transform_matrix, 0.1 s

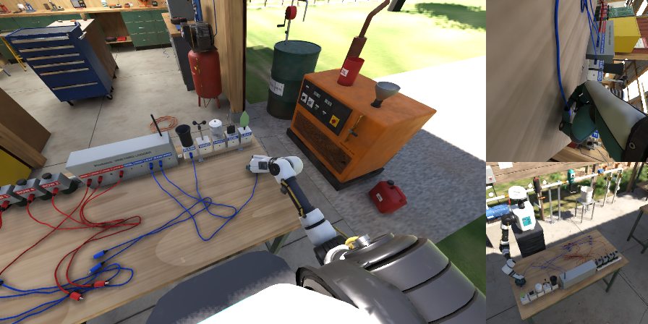R 537 -291 8, 71 -21 -67, 28 96 0, 2, tips 18 34 106, 18 59 107, 7 43 65, -9 40 58, -21 40 53. Base. Head -22 48. Camera 70 -34 635, 61 -25 -75, -37 -93 0
matrix: -0.640 0.283 0.714 0.537 0.186 0.959 -0.214 -0.291 -0.745 -0.004 -0.667 0.008; gripper: 0.002; thumb: 0.018 0.034 0.106; index: 0.018 0.059 0.107; middle: 0.007 0.043 0.065; ring: -0.009 0.040 0.058; little: -0.021 0.040 0.053
base: 0.000 0.000 0.000
head: -0.383 0.838

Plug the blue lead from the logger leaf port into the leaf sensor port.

matrix: -0.643 0.275 0.715 0.536 0.181 0.962 -0.207 -0.298 -0.744 -0.004 -0.668 0.030; gripper: 0.000; thumb: 0.018 0.041 0.103; index: 0.019 0.051 0.104; middle: 0.007 0.044 0.063; little: -0.021 0.040 0.052
